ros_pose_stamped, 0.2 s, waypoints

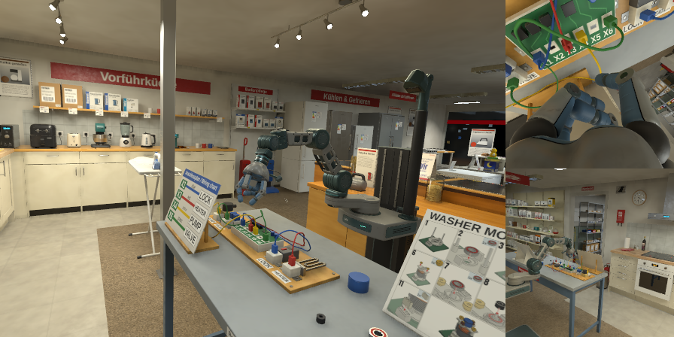R 783 24 177, 47 22 -86, 77 38 52, 0, tips 0 21 129, 26 0 157, 0 -19 96, -26 0 157. Base. Camera 1295 1003 467, -47 -87 -15, -88 47 5
pose: {position: {x: 0.7828, y: 0.0243, z: 0.1768}, orientation: {x: 0.508, y: 0.819, z: 0.225, w: 0.145}}
gripper: {position: 0.0000}
thumb: {thumb_x: 0.0000, thumb_y: 0.0212, thumb_z: 0.1286}
index: {index_x: 0.0262, index_y: 0.0000, index_z: 0.1575}
middle: {middle_x: 0.0000, middle_y: -0.0187, middle_z: 0.0957}
ring: {ring_x: -0.0262, ring_y: 0.0000, ring_z: 0.1572}
base: {forward: 0.0000, left: 0.0000, turn_left: 0.000}

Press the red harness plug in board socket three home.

pose: {position: {x: 0.8111, y: 0.0133, z: 0.1451}, orientation: {x: 0.485, y: 0.838, z: 0.215, w: 0.124}}
thumb: {thumb_x: 0.0000, thumb_y: 0.0284, thumb_z: 0.1210}
index: {index_x: 0.0261, index_y: 0.0000, index_z: 0.1574}
middle: {middle_x: 0.0000, middle_y: -0.0235, middle_z: 0.0976}
ring: {ring_x: -0.0262, ring_y: 0.0000, ring_z: 0.1571}
